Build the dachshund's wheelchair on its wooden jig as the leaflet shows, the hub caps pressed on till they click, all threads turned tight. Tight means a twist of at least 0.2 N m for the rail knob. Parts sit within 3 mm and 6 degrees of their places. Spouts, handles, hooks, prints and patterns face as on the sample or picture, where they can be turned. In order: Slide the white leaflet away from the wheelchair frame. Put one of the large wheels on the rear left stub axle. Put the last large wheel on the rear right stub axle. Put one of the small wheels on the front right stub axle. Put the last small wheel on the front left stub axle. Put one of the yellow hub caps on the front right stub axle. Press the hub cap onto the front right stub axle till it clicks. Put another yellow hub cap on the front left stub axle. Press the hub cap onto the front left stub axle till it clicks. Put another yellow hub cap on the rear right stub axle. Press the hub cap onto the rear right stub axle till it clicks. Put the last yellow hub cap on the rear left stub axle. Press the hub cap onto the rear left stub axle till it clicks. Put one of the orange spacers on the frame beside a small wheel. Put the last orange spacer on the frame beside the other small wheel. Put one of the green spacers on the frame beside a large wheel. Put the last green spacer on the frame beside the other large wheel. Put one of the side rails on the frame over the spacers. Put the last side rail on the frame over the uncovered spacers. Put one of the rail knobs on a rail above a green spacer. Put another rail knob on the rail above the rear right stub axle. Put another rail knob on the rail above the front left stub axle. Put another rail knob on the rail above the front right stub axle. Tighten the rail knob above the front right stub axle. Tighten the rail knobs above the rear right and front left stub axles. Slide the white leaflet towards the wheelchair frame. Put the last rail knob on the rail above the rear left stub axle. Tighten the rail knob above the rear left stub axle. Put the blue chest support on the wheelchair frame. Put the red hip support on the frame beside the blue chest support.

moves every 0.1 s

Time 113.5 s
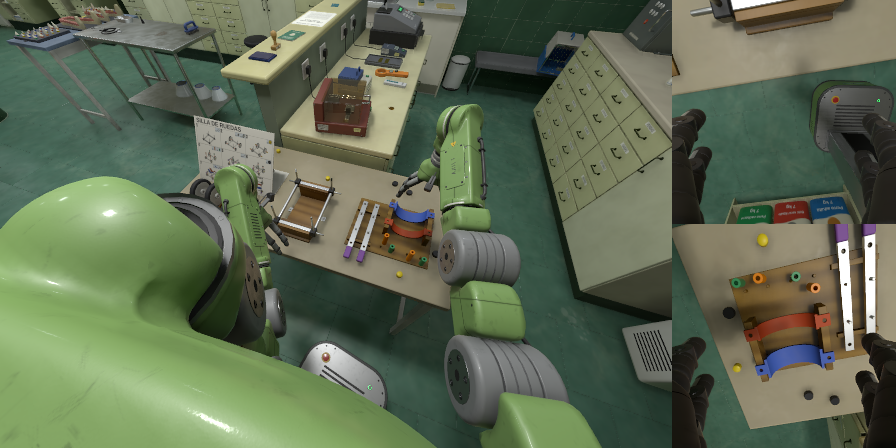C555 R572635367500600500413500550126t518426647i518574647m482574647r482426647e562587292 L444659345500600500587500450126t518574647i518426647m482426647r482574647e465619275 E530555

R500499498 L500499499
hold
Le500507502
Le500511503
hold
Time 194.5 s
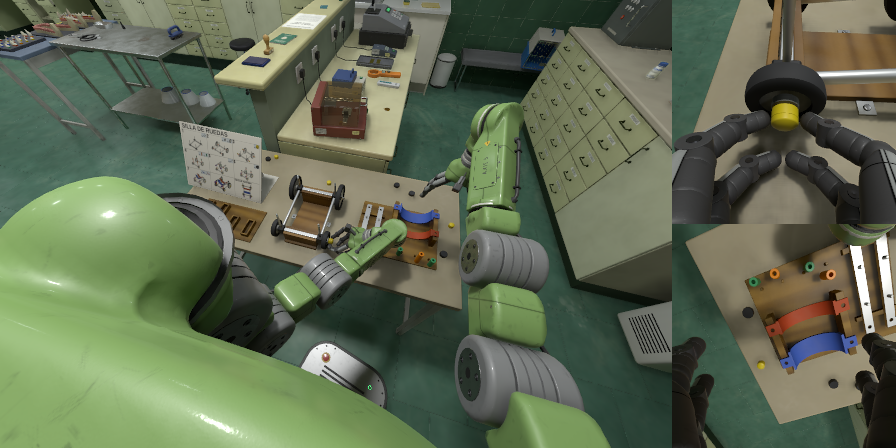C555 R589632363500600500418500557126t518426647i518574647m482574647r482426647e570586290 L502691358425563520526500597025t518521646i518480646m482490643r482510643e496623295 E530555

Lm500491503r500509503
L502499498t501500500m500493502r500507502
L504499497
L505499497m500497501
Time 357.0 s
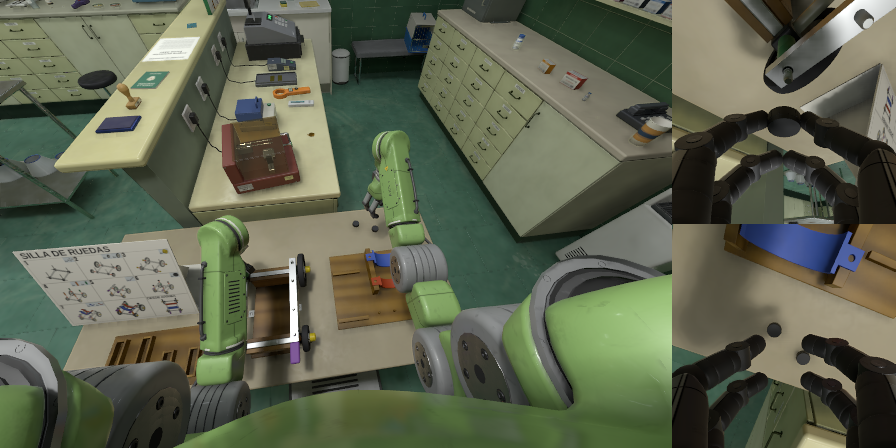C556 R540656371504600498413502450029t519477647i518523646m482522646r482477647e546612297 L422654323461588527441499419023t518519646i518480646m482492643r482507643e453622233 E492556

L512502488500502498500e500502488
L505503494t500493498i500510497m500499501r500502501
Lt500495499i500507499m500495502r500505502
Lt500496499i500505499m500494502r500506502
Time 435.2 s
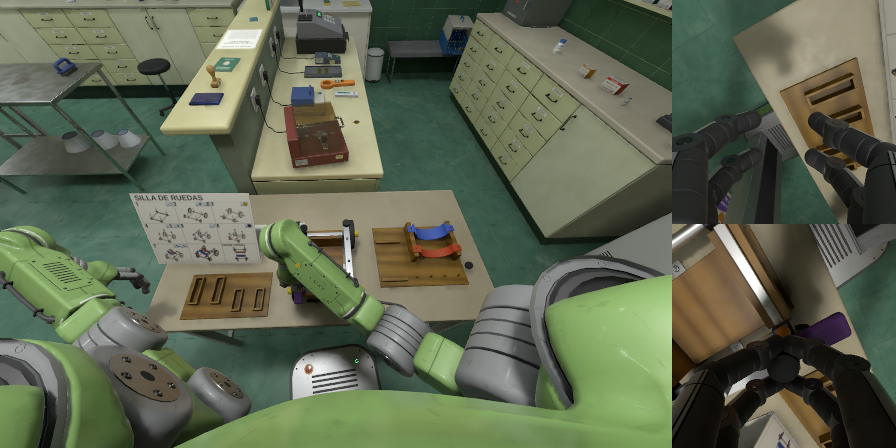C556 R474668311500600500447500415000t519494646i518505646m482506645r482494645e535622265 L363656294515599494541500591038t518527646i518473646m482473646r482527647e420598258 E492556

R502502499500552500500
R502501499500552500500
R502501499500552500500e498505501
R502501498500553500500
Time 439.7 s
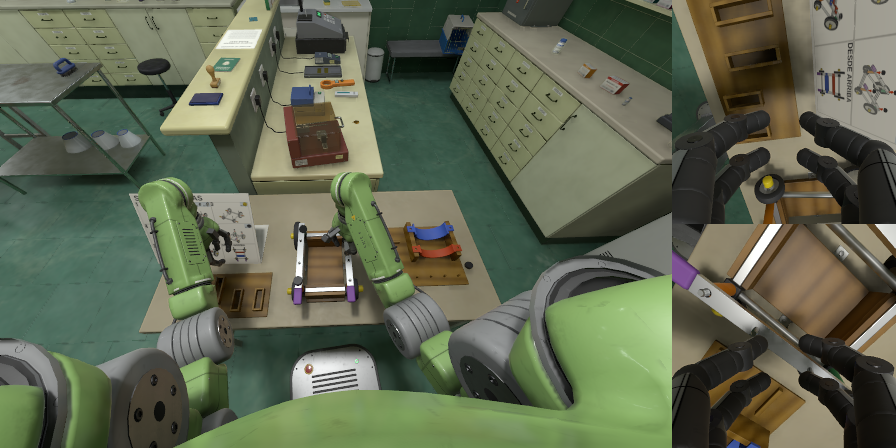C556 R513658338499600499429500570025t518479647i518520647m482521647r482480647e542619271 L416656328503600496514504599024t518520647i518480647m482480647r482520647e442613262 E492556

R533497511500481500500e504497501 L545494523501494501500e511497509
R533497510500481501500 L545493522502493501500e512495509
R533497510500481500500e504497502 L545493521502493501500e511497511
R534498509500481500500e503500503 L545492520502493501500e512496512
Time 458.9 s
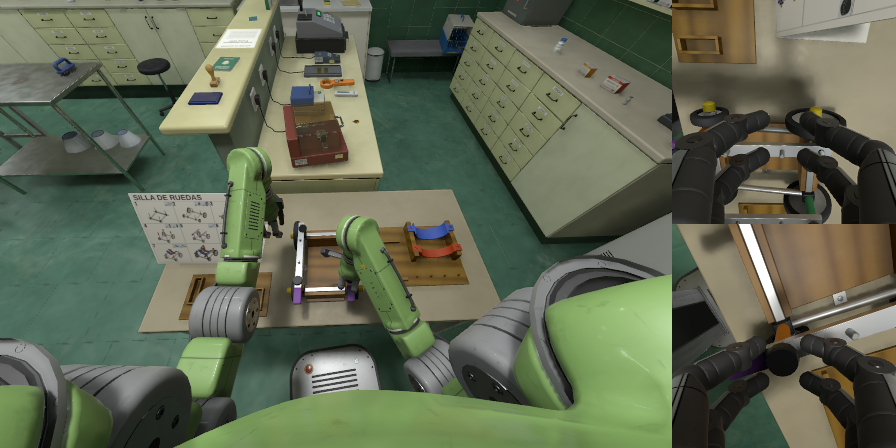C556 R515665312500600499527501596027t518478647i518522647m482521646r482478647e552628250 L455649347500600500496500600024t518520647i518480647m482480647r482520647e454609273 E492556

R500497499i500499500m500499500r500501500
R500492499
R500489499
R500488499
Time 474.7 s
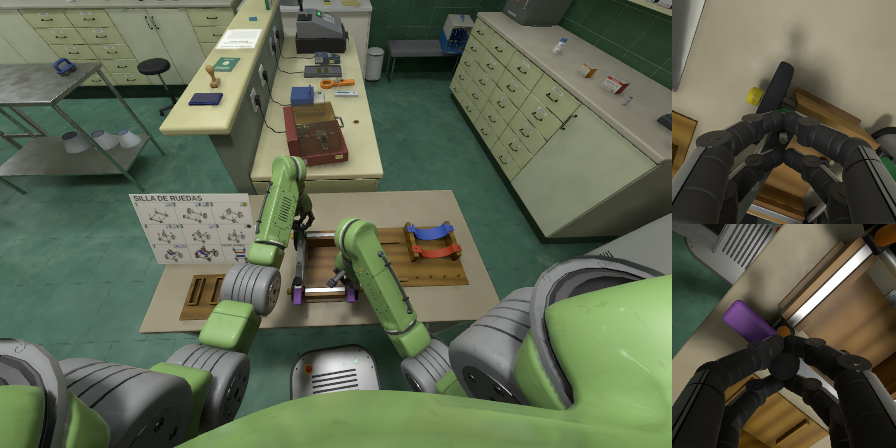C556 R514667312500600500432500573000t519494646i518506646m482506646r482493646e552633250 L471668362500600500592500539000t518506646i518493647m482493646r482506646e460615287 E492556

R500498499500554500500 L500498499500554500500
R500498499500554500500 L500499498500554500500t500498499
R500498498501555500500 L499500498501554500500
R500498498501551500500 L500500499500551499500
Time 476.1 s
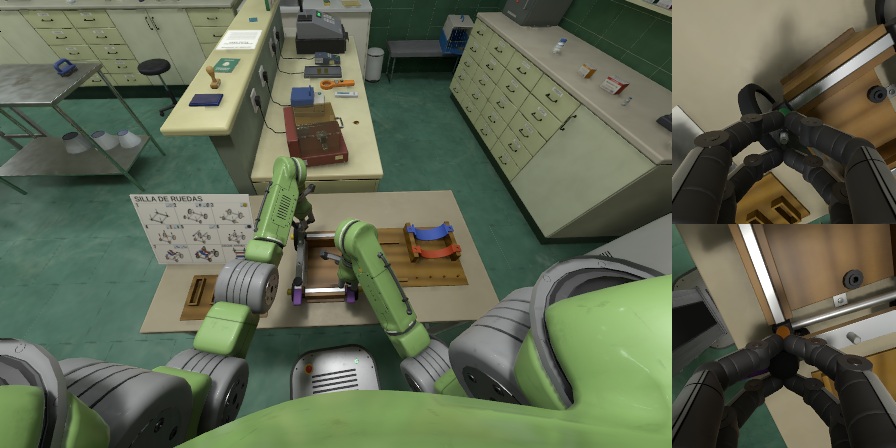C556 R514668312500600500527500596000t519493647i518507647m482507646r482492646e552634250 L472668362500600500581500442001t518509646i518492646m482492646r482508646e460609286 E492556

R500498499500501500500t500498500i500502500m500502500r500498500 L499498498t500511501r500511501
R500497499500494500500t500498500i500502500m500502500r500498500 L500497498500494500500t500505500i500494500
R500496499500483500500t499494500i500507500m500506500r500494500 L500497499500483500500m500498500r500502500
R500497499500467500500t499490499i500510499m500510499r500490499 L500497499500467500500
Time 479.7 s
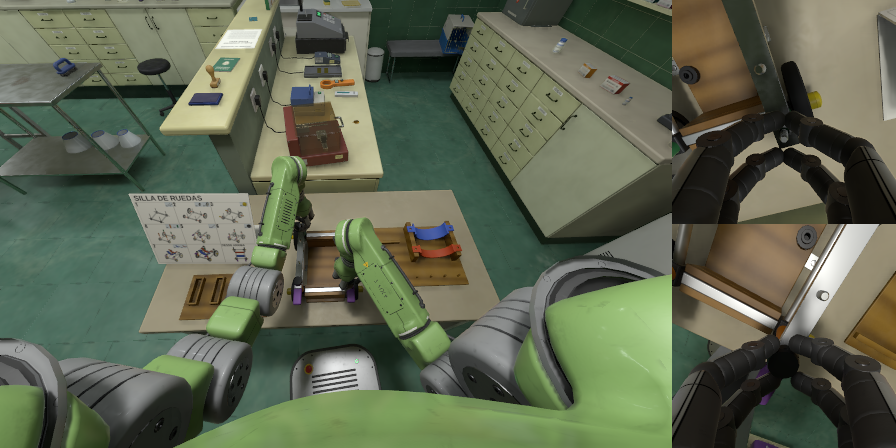C556 R514667312501600500586500551005t519490647i518511647m482513646r482489647e554612246 L471667362500600500408500538000t518507646i518494646m482494647r482506647e461621288 E492556

R500499499501542500500t500506499i500495500m500496500r500506499 L500499499500553500500t500496499i500505498m500507497r500493497
R500500499500549500500i500494499m500496500 L500499499500552500500i500505498
R500500499500551500500t500503499i500497499m500499500r500503499 L500499499500552500500
R500500499500551500500t500505497i500493496m500494497r500507496 L500500499500552500500r500494497
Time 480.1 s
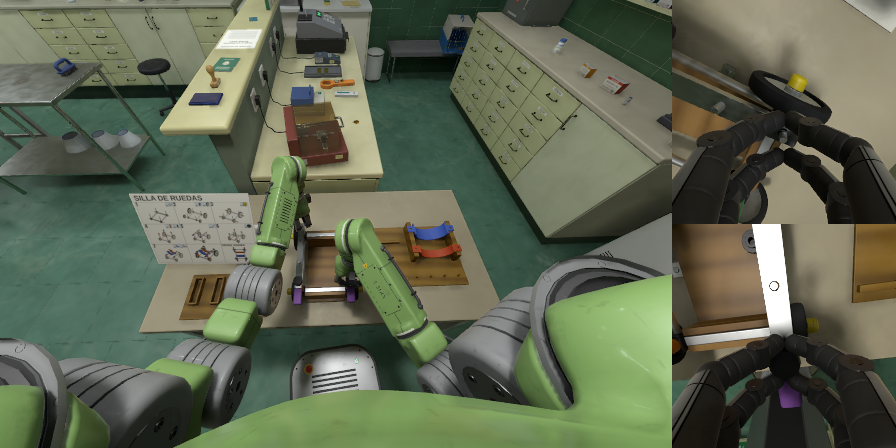C556 R514667312501600500599499485000t519493647i518509647m482510647r482492647e554616247 L471667363500600500463500593000t518506647i518494646m482494647r482506647e460618287 E492556

R500499499500551500500t499508495i500489494m500490495r500512494 L501500498500552500500m500506497
R500499499500550500500t499510495i500486493m500488494r500513493 L500499499500552500500
R500499499500551500500r500513494 L500499499500553500500i500505498
R500498499500551500500 L500499498501553500500
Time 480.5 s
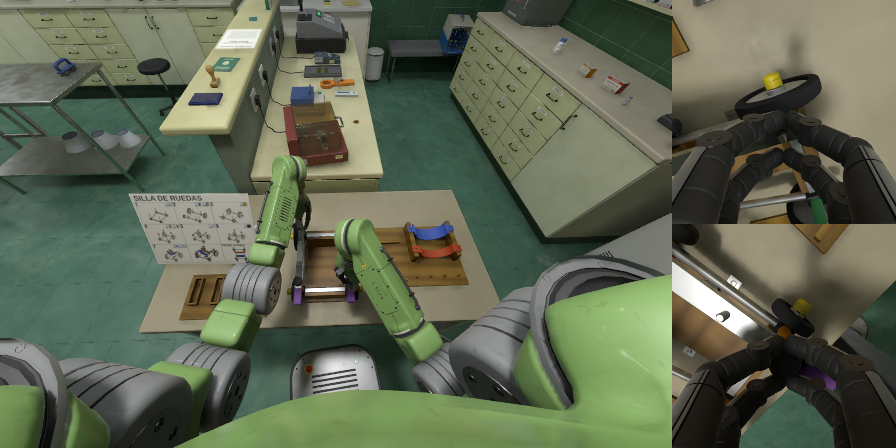C556 R514667312500600500560499420000t519494646i518507646m482508645r482494646e553621248 L471668362500600500541500591000t518506647i518494647m482494647r482506647e460616287 E492556

R500498499500550500500 L500499498501552500500t500497499i500504498m500505498r500495498
R500498499500550500500 L500499499500552500500
R500498499500551500500 L500500499500549500500
R500498499500551500500e499504502 L500499499500530500500
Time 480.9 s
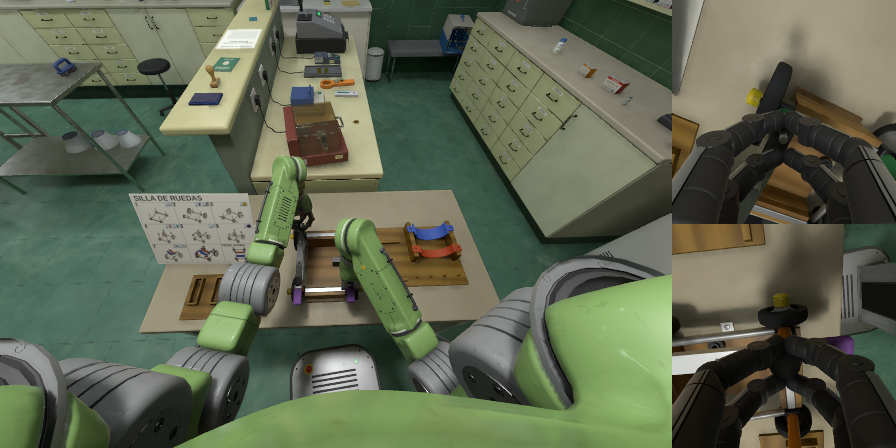C556 R514667312500600500488499401000t519494646i518507646m482508645r482495646e553625249 L471668362500600500593500537000t518506647i518494646m482494647r482506647e460613286 E492556

R500498499500551500500 L500499498500511500500t500498498
R500498498500551500500e499501501
R499498498500550500500e500498501
R499498499500550500500
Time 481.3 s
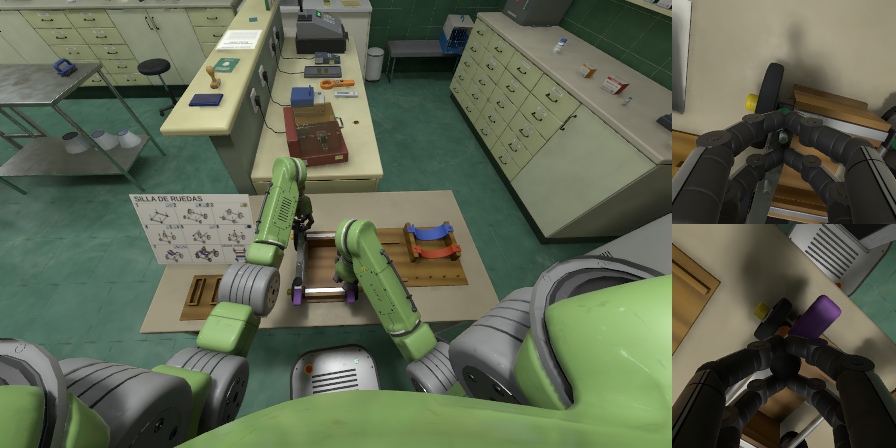C556 R514668312500600500422500437000t519495646i518507646m482508645r482495646e553627248 L472669362500600500596500527000t518507646i518494646m482494647r482506647e460613286 E492556

R500498499500551500500e499501501 Lm500504497
R500498499500551500500e500498500 Lr500496497
R500498499500551500500e500499500
R500498499500551500500e500501501 Lm500504498r500496498
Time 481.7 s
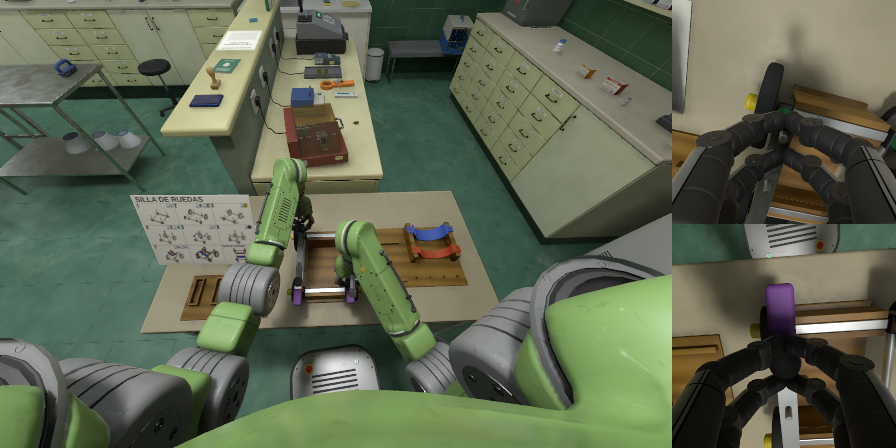C556 R514669312500600500400500510000t519495646i518507646m482508645r482495646e553628249 L471669362500600500596500528000t518507646i518494646m482494646r482506646e460613286 E492556

R500498499500551500500e500500501
R499498499500550500500e500499500
R499498499500547500500
R500498499500530500500e500500501 Lr500496498e500501501
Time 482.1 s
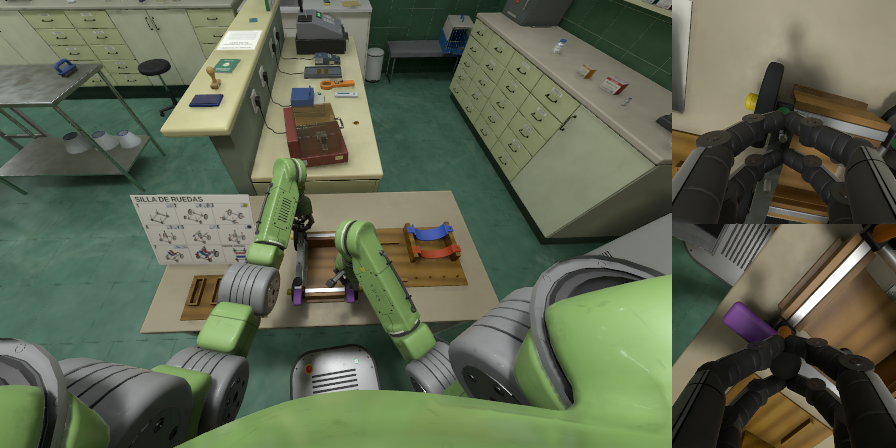C556 R514668312500600500434500575000t519495646i518507646m482508645r482495646e552629249 L471669362500600500596500528000t518507646i518494646m482494646r482506646e460613286 E492556

hold
Rt500507497i500490496m500491497r500510496
R500498499501500500500t500506498i500492497m500493498r500508497
hold
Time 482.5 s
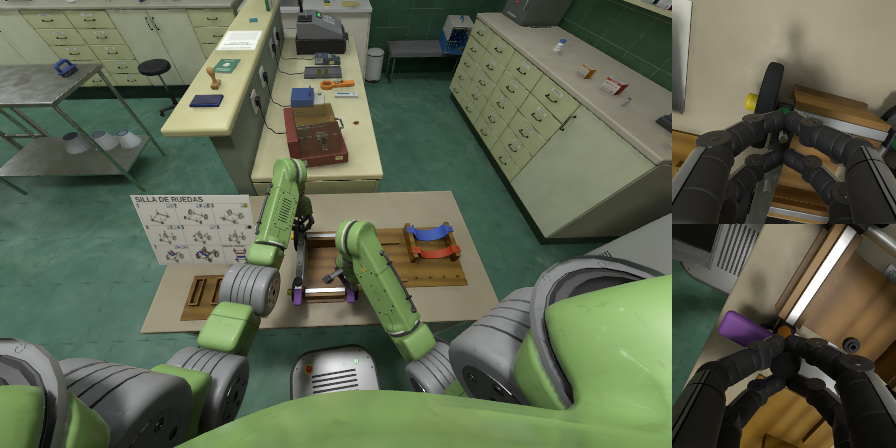C556 R514669312500600500441500581000t519494646i518508646m482508646r482494646e553628248 L471669362500600500596500528000t518507646i518494646m482494646r482506646e460614286 E492556

Ri500491496m500493497r500509496
Rt499507497i500490496m500492497
hold
R499498499
hold
R500498499 Lr500497498
Li500503498
hold
Lt500498499m500503499r500497499
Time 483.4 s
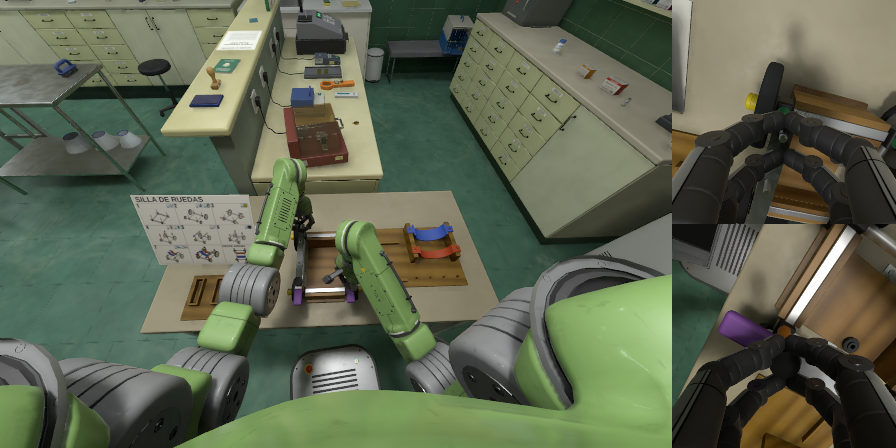C556 R514669312500600500441500581000t519495647i518508646m482508646r482494646e553628248 L471669362500600500596500528000t518507646i518494646m482494646r482507645e460614286 E492556

R500498499500501500500t499505497i500492496m500494497r500507496 Lt500500499i500501499m500501499r500499499
R500497499500502500500t499495499i500502499m500503499r500497499 L499499499500501500500t500508501i500493501m500492501r500508501
R500497499500502500500t499485500i500513500m500512500r500485500 L499499499500502500500t500516501i500484501m500482501r500518501
R499498499500502500500t500483500i500516500m500515500r500482500 L500499499500503500500t500517501i500482501m500480501r500519501
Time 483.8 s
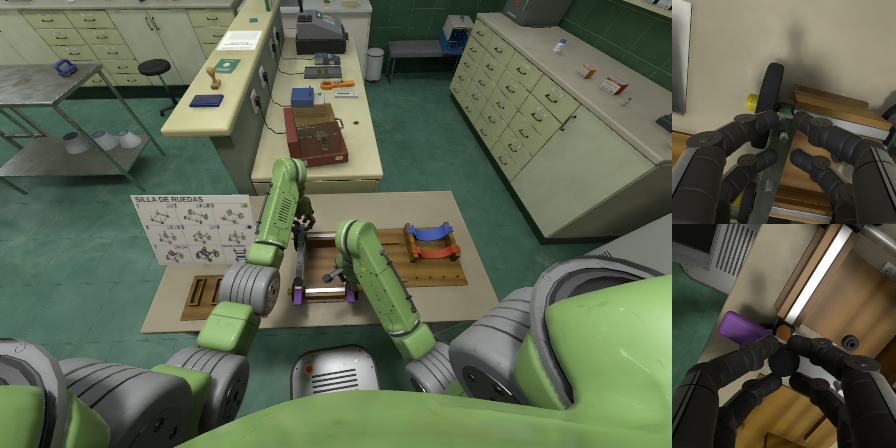C556 R514668312500600500443499582013t518485646i518514646m482515646r482487646e553628249 L471669362500600500597500526018t518518647i518484647m482483647r482517646e460614286 E492556

R500499498500503500500t500485500i500516500m500514501r500483500 L500499499500503500500t500511500m500486500
R500500498500503500500t500493500i500508500m500507501r500491500 L500499499500503500500t500504500m500494500r500506500
R501500499500502500500t500498500r500497500 L500499498i500498500m500499500r500501500
R502500501 L501499496
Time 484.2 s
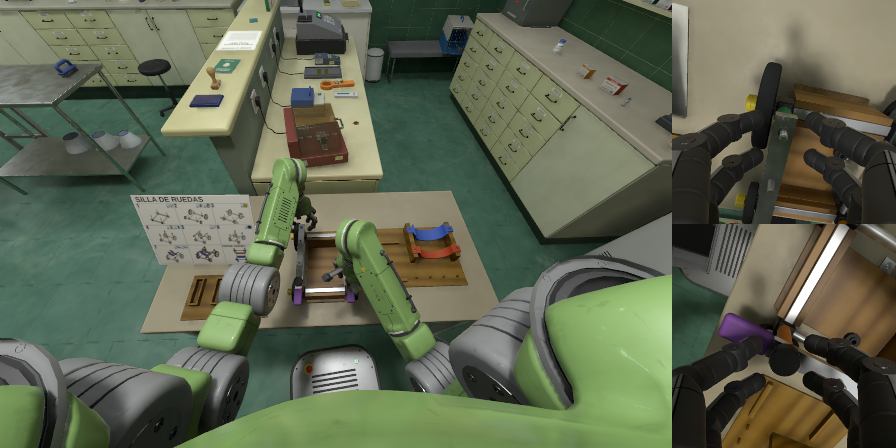C556 R514668312500600500446500584034t519475646i518525646m482524647r482475646e553628249 L471669362500600500597500523034t518525647i518475647m482474647r482526647e460614286 E492556

R504500502t500501500 L501499494m500501500r500499500
R504500502 L501499494
R504499501 L501499494r500499500
R504499501 L501499494t500499500
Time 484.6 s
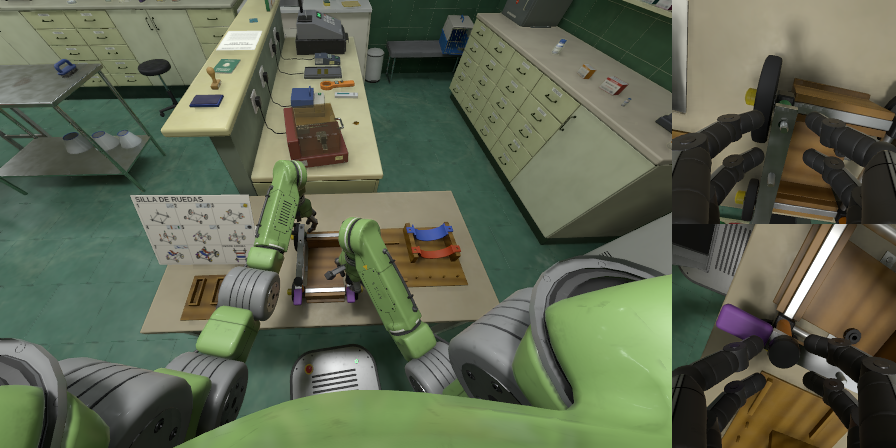C556 R516668313499600500446500584033t519476646i518525646m482524647r482475646e552628249 L472669360500600500597500523034t518525647i518475647m482475646r482525646e460614284 E492556

R504500502 L501499494i500501500m500501500r500499500
R504500502 L501500494
R503500501 L501500495
hold
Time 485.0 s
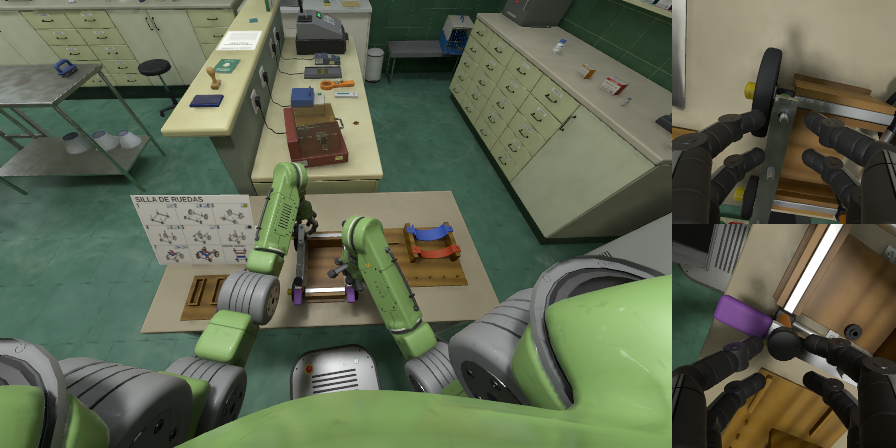C556 R518668314499600500446500584033t519476646i518525646m482524647r482475646e552628249 L472669358500600500597500523032t518524647i518476647m482475646r482525646e460615282 E492556

R500500499
Rt500502500i500498500m500497500r500502500 Lt500497500i500503500m500502500r500498500
Rt500508500i500493500m500491500r500507500 Lt500492500i500509500m500508500r500492500
Rt500511500i500489500m500489499r500511500 Lt500494500i500505500m500506500r500494500
Rt500505500i500490500m500494499r500510500 Lt500491497i500514495m500514496r500486496
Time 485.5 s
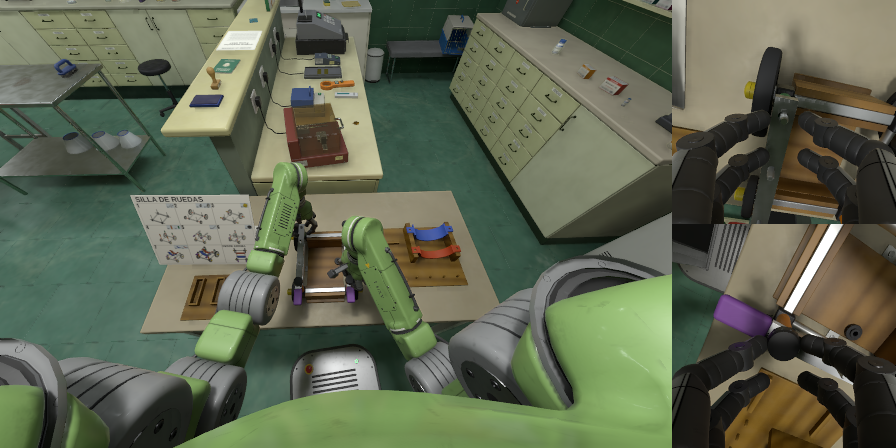C556 R518668314500600500446500584025t519480647i518521647m482518647r482481646e552628249 L472669358500600500597500523020t518518647i518482647m482481647r482519647e460615282 E492556

Rt500499499i500501500m500495500r500504500 Lt500498500i500502500m500501500r500499500
Rt500504499i500496499m500499500 Lt500496501i500503501m500503501r500497501
Rt500518493i500478491m500481492r500517492 Lm500501502r500499502
Rt500530486i500461479m500466479r500534480 Lt500491497i500514495m500514495r500486495
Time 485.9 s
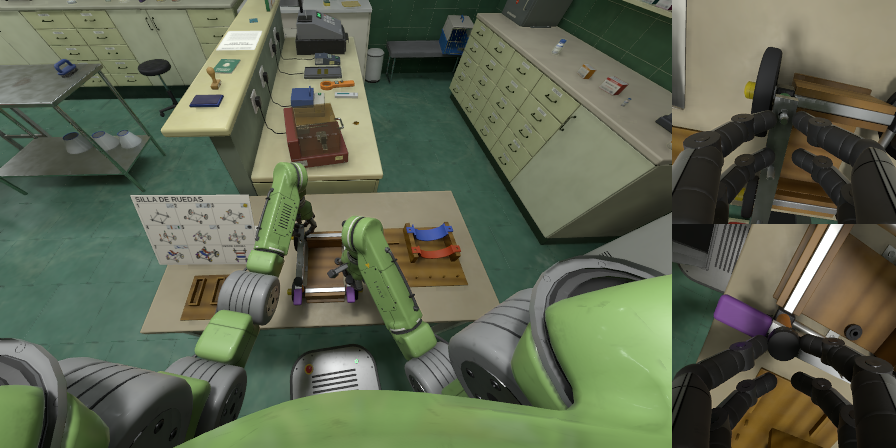C556 R518668314500600500446500584023t519481647i518520647m482511645r482488645e552628249 L472669358500600500597500523011t518513647i518486647m482485647r482515647e460615282 E492556

R500500499500501500500t500538478i500451467m500460469r500540470 L500499499500502500500t500478488i500532482m500532482r500468482
R500499499500508500500m500467474r500534475 L499499499500508500500t500502501i500498501m500498501r500501501
R501499498500515500500m500467476 L498499499500515499500r500507504
R501498497500518500500t500535479r500533476 L497499498500518499500t500505502i500495502r500508503
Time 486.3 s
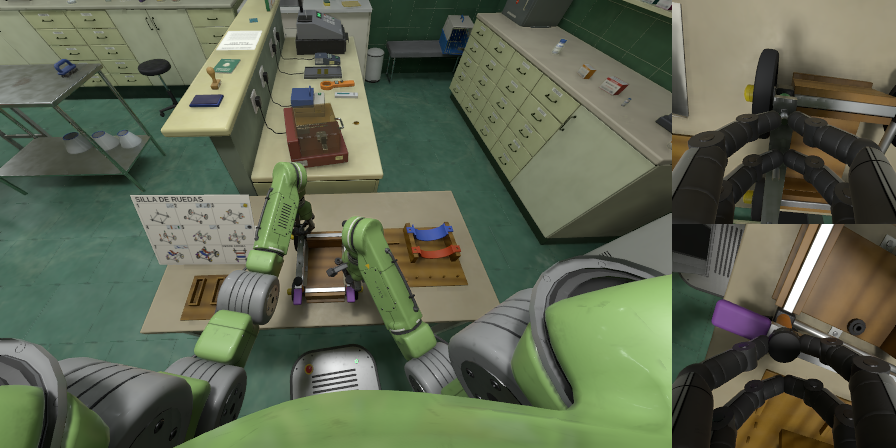C556 R518669314500600500456500590020t519483647i518519646m482504641r482495642e552629249 L472669358500600500599500511007t518511646i518489646m482491645r482509645e460615282 E492556

R501497497500519500500 L497500498500518500500i500497501
R501497496500519500500 L497499499501518500500t500501500i500499500r500501500
R500498496501518500500 L497499499501518500500t500499500
R500498496501518500500 L497499499500518500500i500501500
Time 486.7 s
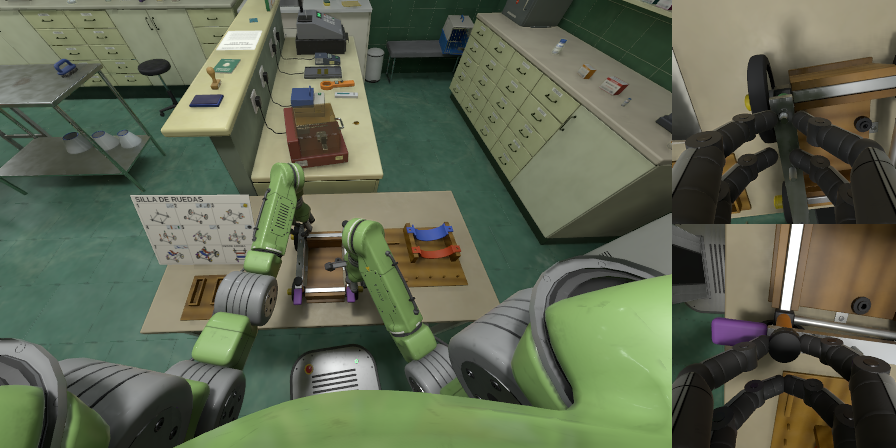C556 R518669313500600500482500598020t519483646i518519646m482504642r482495642e553631248 L471669358500600500599500483011t518514647i518487647m482487647r482513646e460614282 E492556

R500498496500518501500 L497499500500518500500
R500498496500519501500 L497500500500518500500
R500498497500519500500 L497499500500518500500
R500498496500518500500 L498499500500518500500
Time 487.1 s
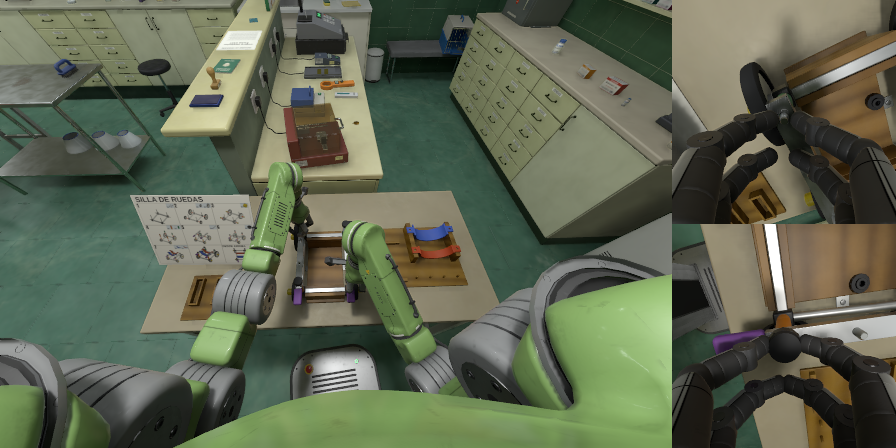C556 R518669311500600500511500599019t518483646i518519646m482504642r482495642e553633247 L469669358500600500590500456010t518513647i518487647m482487647r482512646e459613282 E492556

R500498496500517500500 L498499500500517500500
R500498497500511500500 L499499500500511500500
L500499499
hold
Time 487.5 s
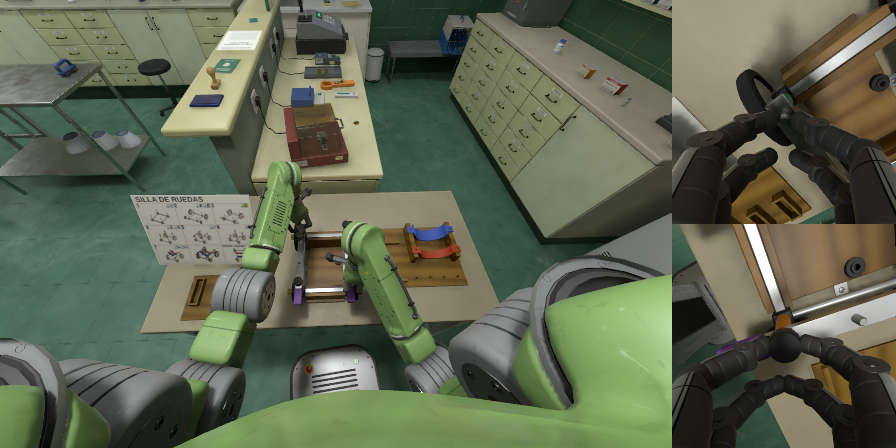C556 R518669311501600500526500596019t518483646i518519646m482504642r482495642e553633247 L469669359500600499581499442010t518513647i518487647m482487647r482512646e459612282 E492556

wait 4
L501499498
hold
hold
hold
Rt500519492i500472488m500482490r500518490 Lt500505500i500495500m500495500r500506501
Rt500501500i500499500m500499500r500501500 Lt500511500i500489500m500489500r500511501
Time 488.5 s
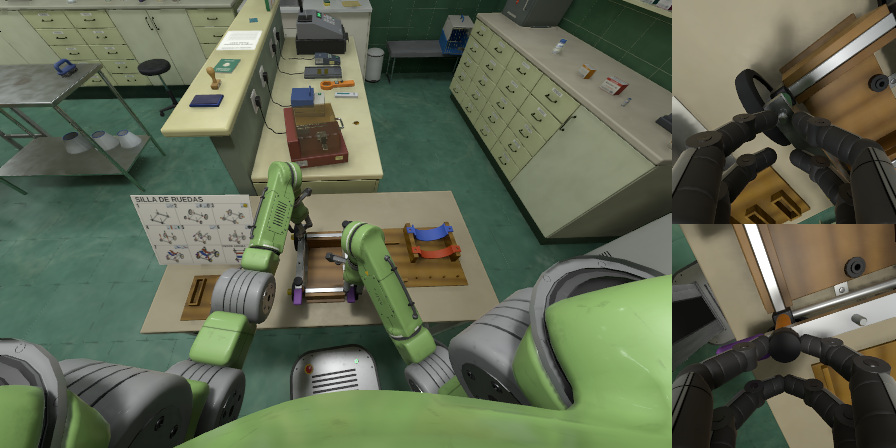C556 R518669311501600500526500597021t518483647i518519647m482505642r482494642e553633247 L469669359500600500582499442014t518515647i518485647m482485647r482515647e459612282 E492556

Rt500499500i500501500m500501500r500499500 Lt500513500i500487500m500487500r500513501
Rt500499499i500501499 Lm500491500r500509500
Rt500500499i500501499m500501499r500499499
Rt500499499i500501499m500502499r500498499
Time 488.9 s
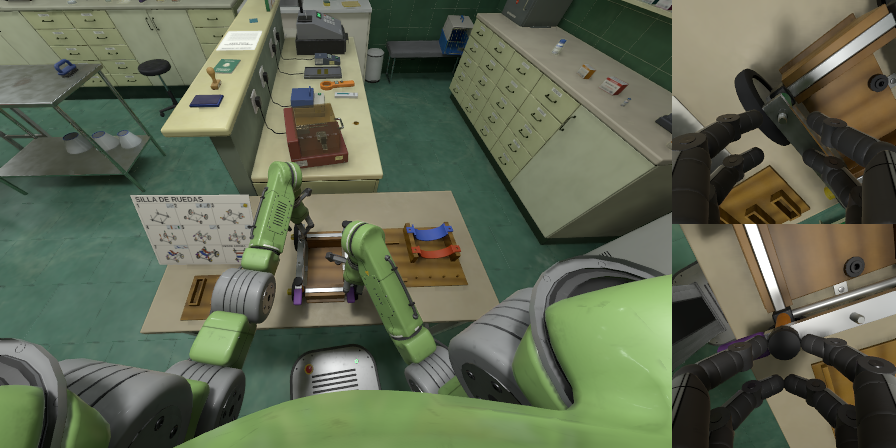C556 R518668311500600501526499596027t518479647i518522647m482507642r482492642e553633248 L469669359500600500582500442037t518527647i518474647m482474647r482526647e459612283 E492556

Rt500493500i500507500m500514502r500487502
Rt500492500m500516504r500485504
Rt500495500i500504500m500515504r500486504
Rt500499500i500499500r500492502 L500499499
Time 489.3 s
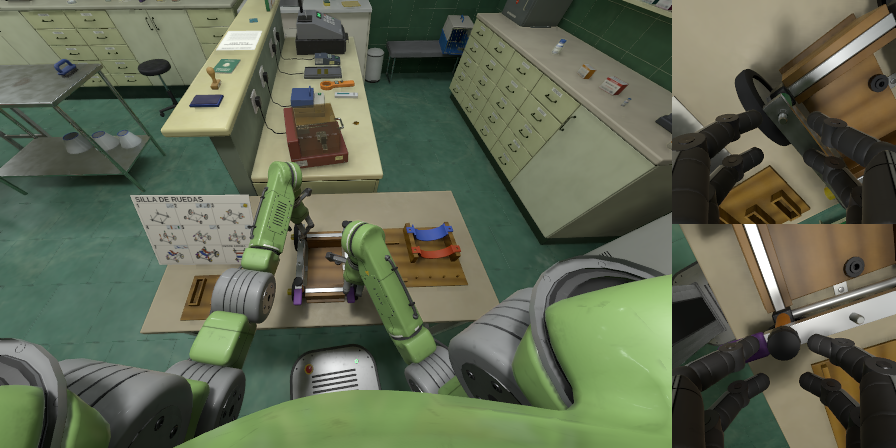C556 R518668311500600500527499596039t518472647i518528647m482523646r482477646e553633247 L469669359500600500582499442037t518527647i518474647m482474647r482526647e459612282 E492556

Rt500501500i500498500m500505501r500495501
Ri500499500
Rt500501500
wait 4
R500500499
hold
hold
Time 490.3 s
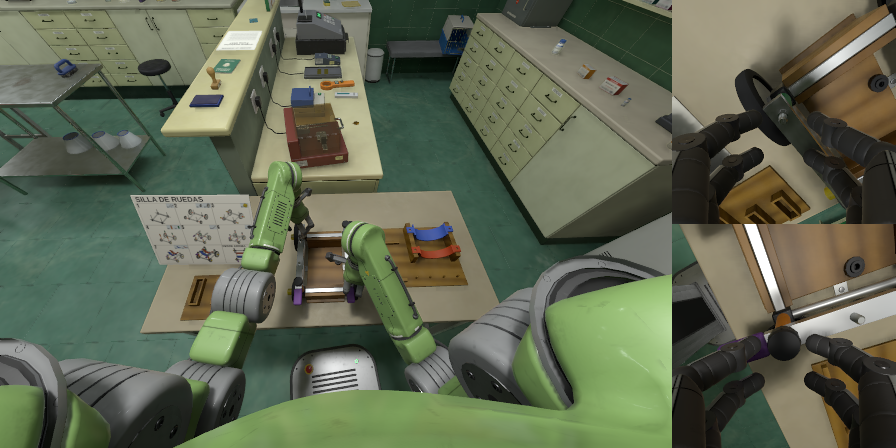C556 R518668311500600500526500596037t518474647i518526647m482526646r482474646e553633247 L469669359500600500582500442037t518527647i518474647m482474647r482526647e459612283 E492556

R500500499500499500500t500502500i500498500m500498500r500502500 L500499499500499500500t500498500i500501500m500501500r500499500
R500500500500493500500t500506499i500492498m500492498r500508498 L501499499500493500500t500494498i500507498m500506498r500493498
R500499501500486500500t500502500i500498500m500499500r500501500 L502499498501486500500t500498500i500502500m500502500r500498500
R500499502500483500500 L502499498501484500500
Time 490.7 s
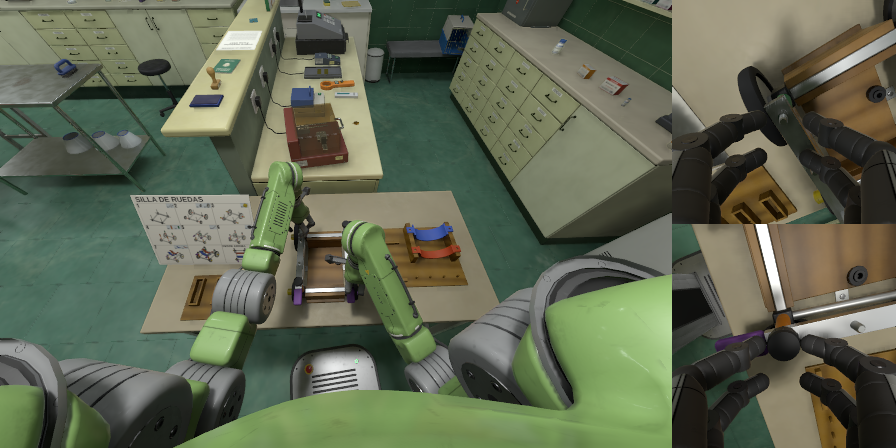C556 R518668311500600500513500599029t518477646i518522646m482522646r482478646e553633248 L470669359500600500589500454030t518523646i518477646m482477646r482522646e459612282 E492556

R501500502500483500500m500503501r500497501 L502500497500483500500
R501500502500484500500 L502500498500483500500i500499500
R500499501500484500500 L502499498500483500500r500501500
R499499501500483500500 L502499498500483500500
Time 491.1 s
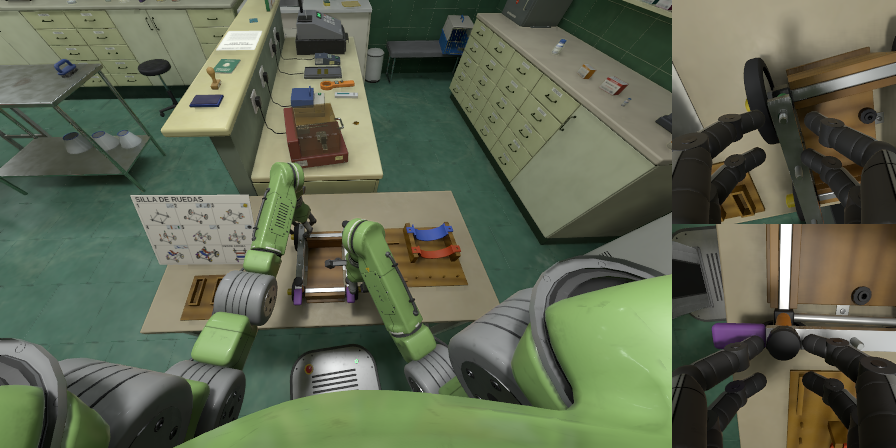C556 R518668312500600500487500599031t518476647i518524647m482524646r482476646e553632248 L471669358500600500598500479033t518524647i518476647m482476647r482524647e459614282 E492556

R499499502500483500500 L502499498500484500500
R499500502500483500500 L502499499500484500500
R499500501500483500500 L502499500500483500500
R499499501500484500500 L503499499500483500500
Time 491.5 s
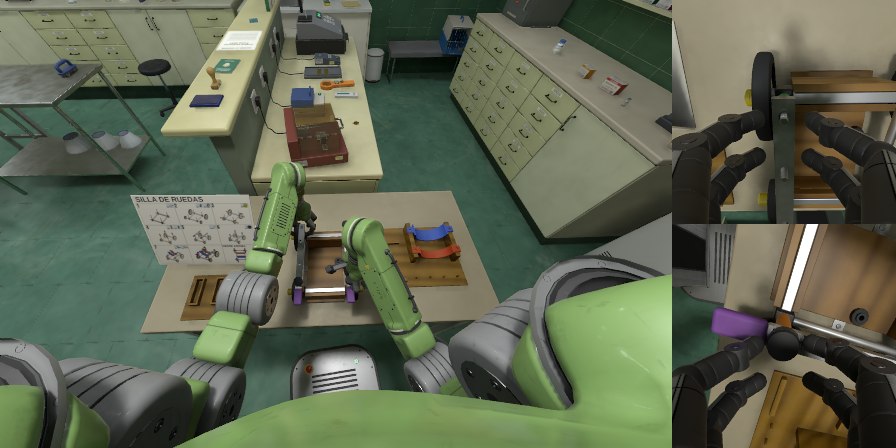C556 R518669314500600500462500593031t518476647i518524647m482524647r482476646e552630249 L472669358500600500600500504033t518524647i518476647m482476647r482524647e460614282 E492556

R499499501500484500500 L503499499500483500500
R499499502501483501500 L503499499500483500500
R499500501500484500500 L502500499500485500500
R499500500500491500500 L501500499500491500500
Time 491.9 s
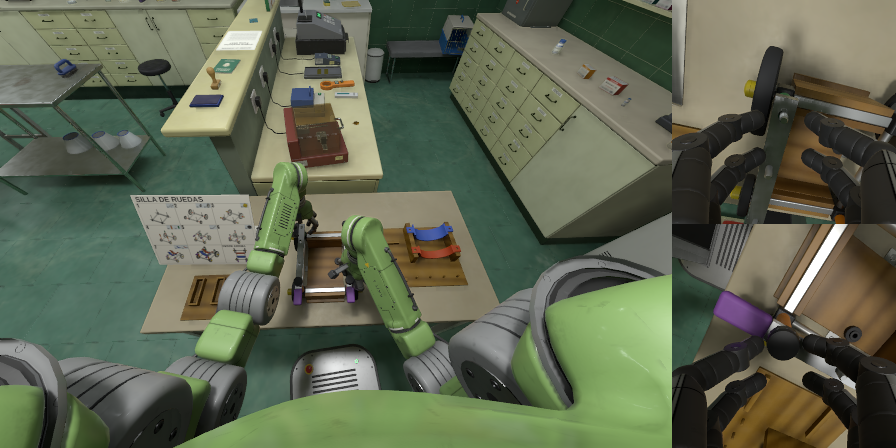C556 R518669315500600500442500581031t518476647i518524647m482524647r482476646e552629250 L473669358500600500596500527033t518524647i518476647m482476647r482524647e460615282 E492556

hold
R500500499 L500500499
R500500499500500500500
Rt500505500i500494500m500495500r500505500 Lt500493500i500506500m500506500r500494500
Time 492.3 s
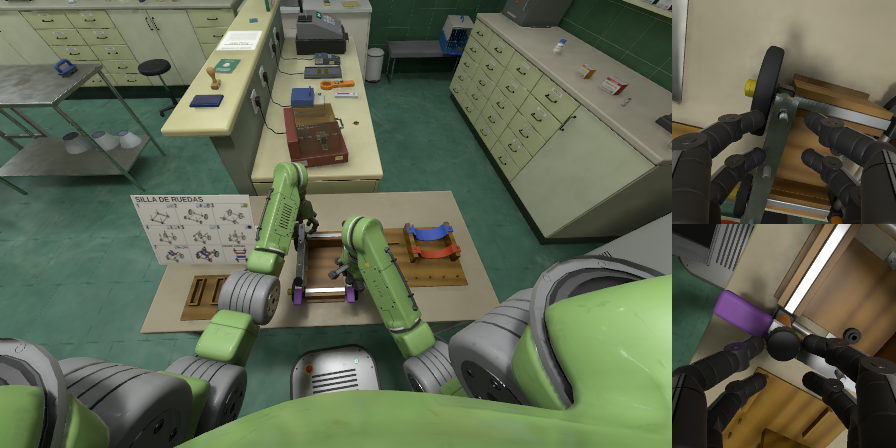C556 R518669315499600500441500581031t518476647i518524647m482524647r482476646e552629250 L473669358500600500596500528032t518524647i518476647m482476647r482524647e460616283 E492556

Rt500511500i500489500m500489500r500511500 Lt500488500i500511500m500511500r500489500
Rt500504499i500493498m500493498r500507498 Lt500495498i500507498m500507498r500492498
Rt500514493i500479490m500480491r500520491 Lt500484493i500523490m500523490r500476490
Rt500527486i500462478m500467480r500533480 Lt500497500i500503500m500503500r500497500
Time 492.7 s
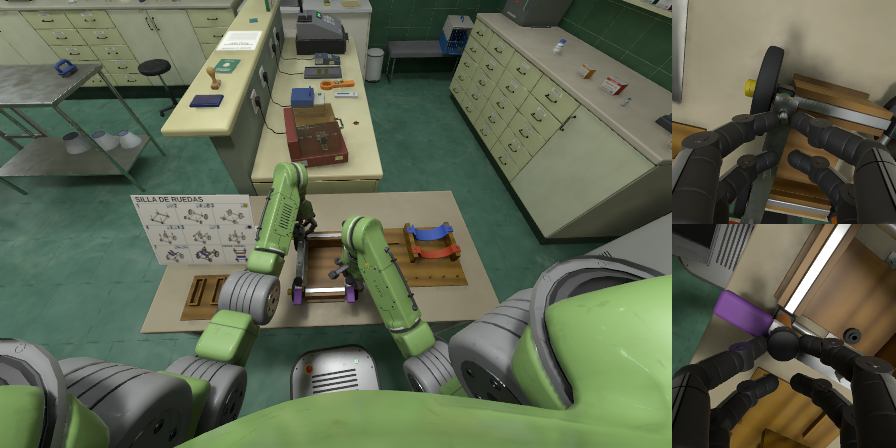C556 R518669315500600500441500581022t518481646i518519646m482508642r482492642e552629250 L473669358500600500596500528003t518510643i518491643m482493642r482507642e460616283 E492556

Rt500533481i500455470m500463475r500537475 Lt500493498i500509497m500509497r500491497
Ri500456471m500472481r500528481 Lt500493497i500512495m500510496r500490496
Rt500534481i500454470m500470480r500530480 Lt500488495i500518492m500515493r500485493
R500498498500504500500 L499499498500504500500m500514493r500486493
